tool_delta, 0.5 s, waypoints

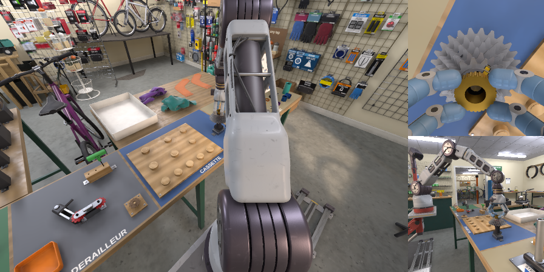R 88 502 760, 1 100 -1, -23 -1 -97, 24, tips 18 -21 130, 18 20 130, -18 18 130, -18 -19 130. Base. Camera 631, 0 67 75, 100 0 0

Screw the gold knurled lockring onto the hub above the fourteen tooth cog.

R500500504500500500485t500505498i500489495m500491496r500511495
